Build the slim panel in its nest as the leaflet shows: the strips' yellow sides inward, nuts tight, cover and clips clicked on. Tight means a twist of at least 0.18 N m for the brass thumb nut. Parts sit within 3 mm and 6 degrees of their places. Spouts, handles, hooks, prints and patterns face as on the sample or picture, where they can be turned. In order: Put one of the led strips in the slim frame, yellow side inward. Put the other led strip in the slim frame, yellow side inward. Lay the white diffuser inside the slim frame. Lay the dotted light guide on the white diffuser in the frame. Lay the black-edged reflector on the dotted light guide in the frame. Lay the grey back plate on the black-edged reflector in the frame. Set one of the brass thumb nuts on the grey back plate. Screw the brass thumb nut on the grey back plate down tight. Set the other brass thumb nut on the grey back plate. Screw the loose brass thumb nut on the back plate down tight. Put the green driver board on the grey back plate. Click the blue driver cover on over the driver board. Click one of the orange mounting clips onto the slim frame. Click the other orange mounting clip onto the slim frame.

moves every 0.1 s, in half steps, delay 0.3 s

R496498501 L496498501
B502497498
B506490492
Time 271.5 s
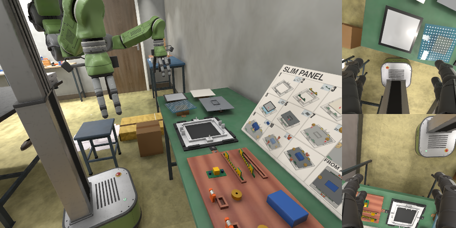C525 R447548375500600500458500591126t518426647i518574647m482574647r482426647e397507429 L482555513500600500542500409126t518574647i518426647m482426647r482574647e406508516

B512480483
B518469475
B523459468
B527452462
L506502492 B530446457
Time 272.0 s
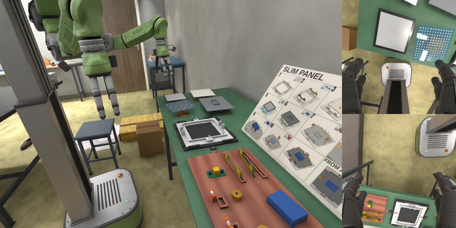C525 R448547370501600500461501592126t518426647i518574647m482574647r482426647e400507425 L487554507501600499539499408126t518574647i518426647m482426647r482574647e411508512

B532443455
B532442454
B532442454
B530444455
B528449459
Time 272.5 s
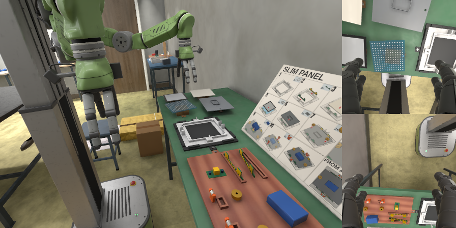C525 R459548337500600500475500597126t518426647i518574647m482574647r482426647e417507402 L518555466500600500525500403126t518574647i518426647m482426647r482574647e441508486

B525455464
B521463471
R496496507 B516473478
B510483486
hold
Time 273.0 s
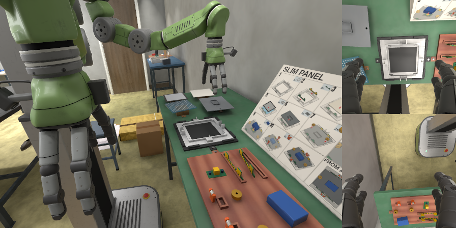C525 R463548303500600501490499600126t518426647i518574647m482574647r482426647e431506373 L541555422500600500510500400126t518574647i518426647m482426647r482574647e468508453

hold
hold
hold
hold
hold
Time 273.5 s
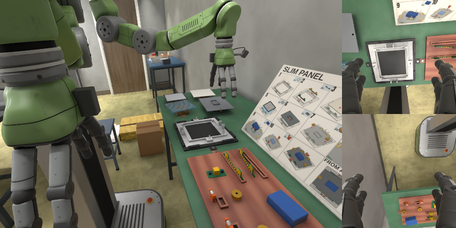C525 R462547296500600500494500600126t518426647i518574647m482574647r482426647e435506365 L544555413500600500506500400126t518574647i518426647m482426647r482574647e475508443

hold
hold
hold
hold
hold
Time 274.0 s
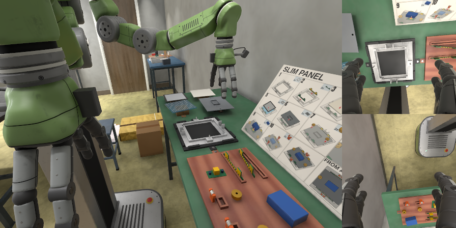C525 R463548296500600500494500600126t518426647i518574647m482574647r482426647e435507364 L545555412500600500506500400126t518574647i518426647m482426647r482574647e475508443

Lt500502499i500498499m500498499r500502499
Lt500509496i500491496m500491496r500509496
Lt500518488i500481489m500481489r500519489
Lt500523484i500476485m500476485r500524485
Lt500519485i500480486m500480486r500520486
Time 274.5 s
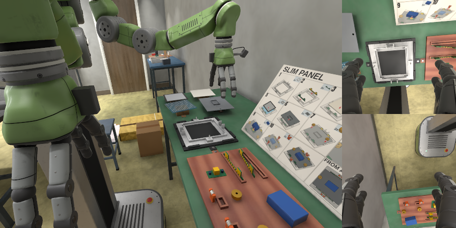C525 R463548296500600500494500600126t518426647i518574647m482574647r482426647e435507364 L544555413500600500506500400126t518574646i518426646m482426646r482574646e475508443

hold
Lt500503496
hold
hold
hold
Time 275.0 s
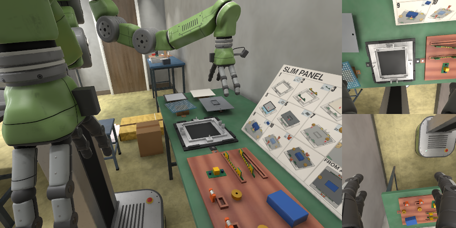C525 R463548296500600500494500600126t518426647i518574647m482574647r482426647e435507365 L545555413500600500506500400126t518602628i518399630m482399630r482601630e475508443

Re501510496 Le500498500
Rt500501500i500499500m500499500r500501500 Lt500499501i500501500m500501500r500499500
R502502508500504500500t500507500i500494500m500494500r500506500e499516498 L496500514500490500500t500493506i500508504m500508504r500492504e500498500
R513504515500508500500t500512500i500488500m500488500r500512500e499512504 L495504533500478500500t500488510i500513508m500513508r500487508
R524508526499514498500t500511500i500489500m500489500r500511500 L495512560500458500500t500489509i500513508m500513508r500487508
R533510536499518498500t500509499i500490499m500490499r500510499 L493514583500440500500t500498501i500502501m500502501r500498501
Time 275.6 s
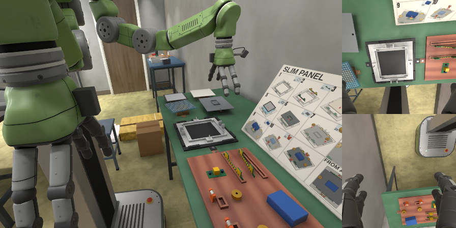C525 R463548296500600500494500600126t518427647i518573647m482573647r482427647e435508364 L545555413500600500507500400126t518600628i518399629m482399629r482601629e475508443

R544516545499524498500t500506500i500489500m500489500r500511500 L489518599500428500500t500490505i500516508m500516508r500484508
R552520551501528496500t500505500i500489500m500489500r500511500 L490520607500424500500t500497502i500503502m500503502r500497502
R555524555501532496500t500505500i500488500m500488500r500512500 L490522609502422499500i500503503m500503503r500497503
R560524555499532496500t500507500i500489500m500489500r500511500 L490522609502420499500t500500501
R560524555499532496500t500508500i500489500m500489500r500511500 L490520607500420500500t500492504i500515506m500515506r500485506
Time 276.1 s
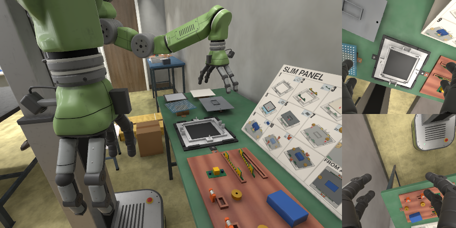C525 R472551304501600499511500599096t518443647i518555647m482555647r482445647e433513367 L543559432500600500553500415126t518586638i518416640m482416640r482584640e471512450

R498500501500500500500t500508500i500488500m500488500r500512500 L498498501500500500500t500501500i500501500m500501500r500499500
Rt500509500i500488500m500488500r500512500 Lt500497502i500506503m500506503r500494503
Rt500509500i500488500m500488500r500512500 Lt500486506i500518506m500518506r500482506
Rt500509500i500488500m500488500r500512500 Lt500473509i500538508m500538508r500462508
Rt500511500i500488500m500488500r500512500 Lt500473507i500540506m500540506r500460506
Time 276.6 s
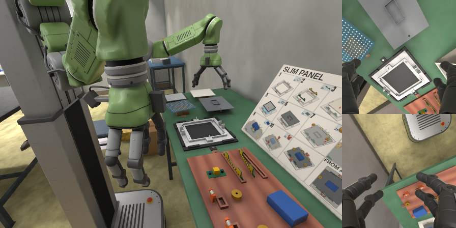C525 R480554312502600498526501596068t518454647i518538647m482538647r482462647e432519368 L542562448500600499581499442126t518583641i518422643m482422643r482578643e467517458

Rt500512500i500487500m500487500r500513500 Lt500513495i500480494m500480494r500520494
Rt500512500i500489500m500489500r500511500 L499500502t500520494i500468493m500468493r500532493
Rt500512500i500494500m500494500r500506500 Lt500524491i500464489m500464489r500536489
Rt500513500i500496500m500496500r500504500 Lt500510495
Rt500504499i500493498m500493498r500507498
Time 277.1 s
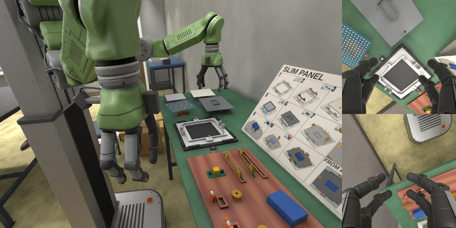C525 R480555312502600499525501597034t518470647i518520647m482520647r482480647e432518368 L542561447500600500580500440112t518569647i518440650m482440650r482559650e467517457

Rt500512495i500480491m500480491r500520491
R498498501t500502499i500499499m500499499r500501499
Rt500509498i500492497m500492497r500508497
Rt500498502i500511504m500508503r500492503
R513498494t500498502i500508503 L496502516500490500500
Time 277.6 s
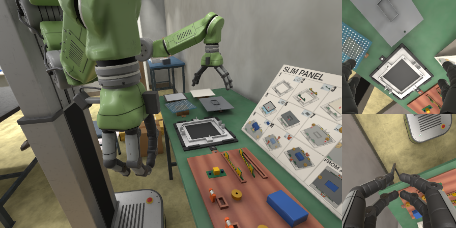C525 R480555312502600499525501597002t518486644i518504643m482506643r482494643e432518368 L542562447500600500580500440126t518585640i518416640m482416640r482584640e467517457

R531498485e520494475 L495506535500476500500
R550500479499506498500e530490466 L493512560500456500500
R564502477499516498500e537490462 L492516581500438500500
R581508493499528498500e541500463 L491520598500428500500e493512519
R599516517499538496500e525502480 L491520607500422500500e493516533
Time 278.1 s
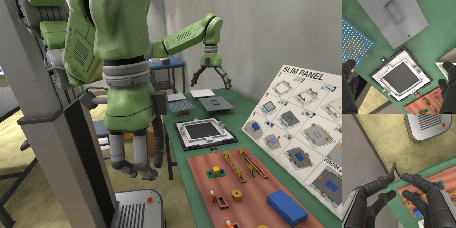C525 R483554310502600499525501597011t518486646i518513646m482513646r482487646e434518365 L542562450500600500585500447126t518585640i518416640m482416640r482584640e467517458

R594524550496542495500 L488522610502420499500
R581528577496544495500 L488522610502420499500
R567532593498544494500 L490520609500422500500
R560534599498544494500 L490520609500422500500
R559536602498544494500 L490520607502420499500
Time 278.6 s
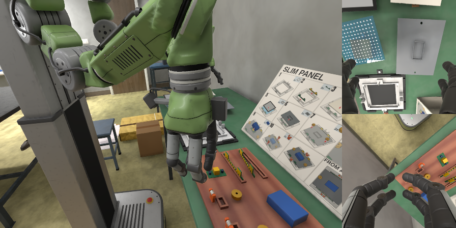C525 R505558312503600497550501587013t518485647i518514646m482514646r482486646e444517357 L540568475500600500599500510126t518585640i518416640m482416640r482584640e465521467

R559536602498544494500 L490522607502420499500
R558536600499544496500 L490522607502420501500
R558536600497544497500 L491522605502420501500
R558538598497544497500 L491528598502424499500
R555544596499544496500 L491540590502426499500
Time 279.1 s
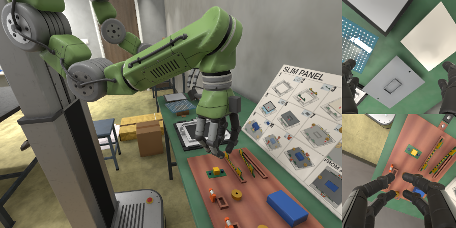C525 R524569339504600493582501557013t518485647i518514646m482514646r482486646e448525360 L537574507500600499561500579126t518585640i518416640m482416640r482584640e466523477

R543554577499540496500 L492544565502438499500
R530564554499534496500 L494544537501454498500
R515564529501522496500 L496544516501474498500
R503552512501508498500 L497540505
R498532501 L496526499
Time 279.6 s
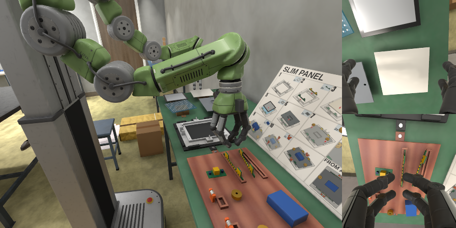C525 R538581362501599488597502523013t518485647i518514646m482514646r482486646e460529365 L536584530499600500502500600126t518585640i518416640m482416640r482584640e470521488

R498512499 L498508499
L498500499
L499498498500500500500
hold
hold
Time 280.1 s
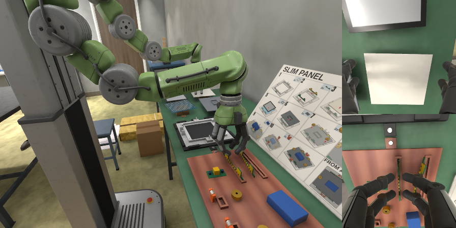C525 R540590365501599488599501516013t518485647i518514646m482514646r482486646e462531366 L536592531500600500494500600126t518585640i518416640m482416640r482584640e471522489

hold
L495498497
R497498497 L494496495
hold
hold
hold
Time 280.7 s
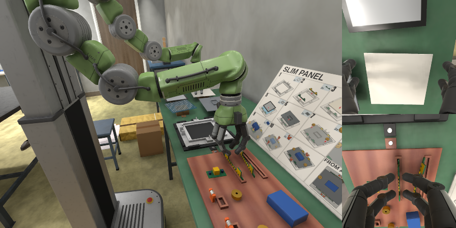C525 R540590365502599488599500516013t518485647i518514646m482514646r482486646e462531366 L536592531500600500494500600126t518585640i518416640m482416640r482584640e471522489

R498514499e500492500 Le505484503
R498528499
R498534499
R498530499
R498516499
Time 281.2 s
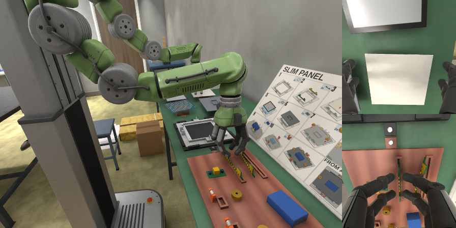C525 R540591365502599488599500516013t518485647i518514646m482514646r482486646e462530366 L535592531500600500494500600126t518585640i518416640m482416640r482584640e471521489

R498504501501500498500
hold
hold
Rt500503500i500498500m500498500r500502500
Rt500505500i500495500m500496500r500504500
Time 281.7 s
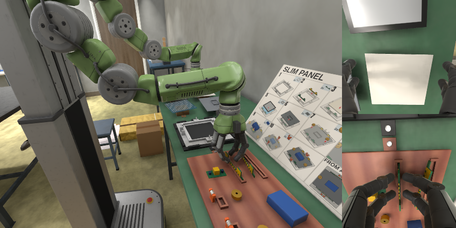C525 R540597365502599488599500516013t518485647i518514646m482514646r482486646e461530366 L535592531500600500494500600126t518585640i518416640m482416640r482584640e471520489

Rt500505500m500495500r500504500
Rt500505500i500495500m500495500r500505500
Rt500505500i500495500m500495500r500505500
Rt500505500i500495500m500495500r500505500
Rt500499500i500500499m500496500r500505500
Rt500507496i500488494m500491495r500509495
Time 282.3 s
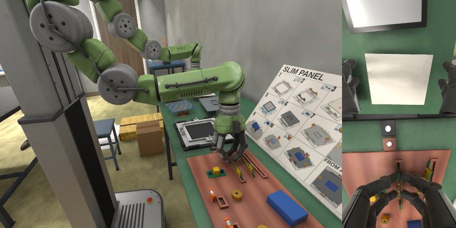C525 R540597365502599488599500516003t518491647i518510647m482510646r482490646e461531366 L535592531500600500494500600126t518585640i518416640m482416640r482584640e471520489

Rt500515492i500478488m500481489r500519489
R499496498t500521488i500471483m500473482r500526482
R498480499t500520489m500474484r500525484
R498464499500498500500r500525485
R496462501500488500500
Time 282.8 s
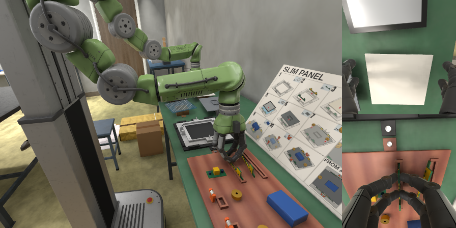C525 R540597365502599488599500516000t518493646i518507646m482506646r482494646e461531366 L535592531500600500494500600126t518585640i518416640m482416640r482584640e471520489

R495466504500476500500
R489472512500456500500
R483474522500440500500
R474482533500428500500
R469490538500422500500
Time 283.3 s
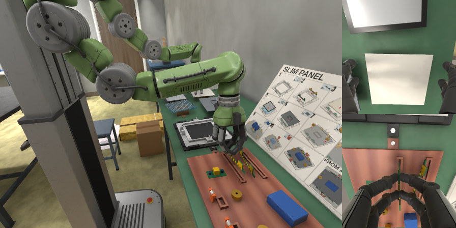C525 R539590366503599489597499525000t518494646i518507646m482505645r482495645e460530366 L535592531500600500494500600126t518585640i518416640m482416640r482584640e471520489

R468498541498420501500
R468498541500420500500
R468498541501418502500
R468498541501418502500
R470498540500418500500
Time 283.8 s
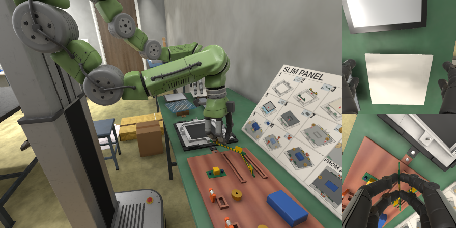C525 R533586374510599492562500578000t518494646i518507646m482505645r482495645e451531366 L535592531500600500494500600126t518585640i518416640m482416640r482584640e471520489

R470498540500420500500
R468500541500420500500
R471498542502420501500
R468498541502420501500
R470498540500418500500
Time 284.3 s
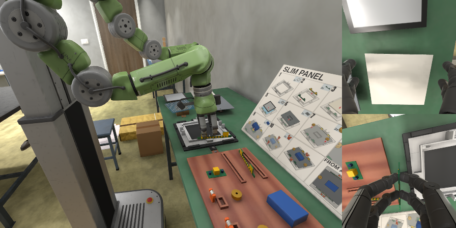C525 R526586385512599500499500600000t518494646i518507646m482505645r482495645e443531366 L535592531500600500494500600126t518585640i518416640m482416640r482584640e471520489

R470498540500418500500
R471498542500420500500
R471498542500420500500
R468500541501420502500
R471504537502422501500
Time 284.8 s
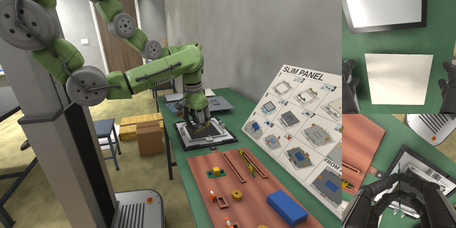C525 R518586397508599509427500568000t518494646i518507646m482505645r482495645e440530365 L535592531500600500494500600126t518585640i518416640m482416640r482584640e471520489

R477510534502426499500
R484516523500442500500
R491520511500460500500
R493528504502478499500
R494530502502492499500
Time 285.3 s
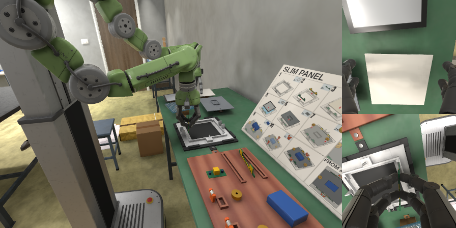C525 R511586408501599512400500509000t518494646i518507646m482505645r482495645e441529367 L535592531500600500494500600126t518585640i518416640m482416640r482584640e471520489

R498520499
hold
hold
hold
R497500497499500498500
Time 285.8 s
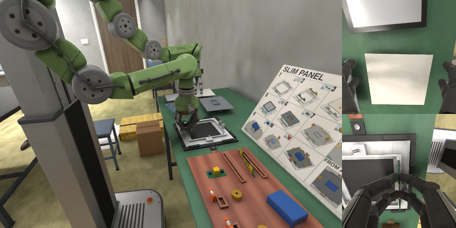C525 R509593411498599512401500483000t518494646i518507646m482505645r482495645e442530367 L535592531500600500494500600126t518585640i518416640m482416640r482584640e471520489

R497502497501500496500
R498506499
R498508499
R498512499
R499512498
R499510498
